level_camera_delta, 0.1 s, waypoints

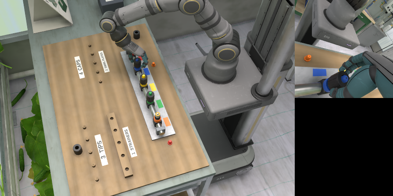R -40 1038 893, 0 100 0, 90 0 -44, 36, tips 13 15 105, 20 63 105, 6 63 105. Base. Camera 1135, 0 82 57, 100 0 0

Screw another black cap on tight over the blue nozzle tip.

R500500500500496500501t500500500i500500500m500501500 B500500500
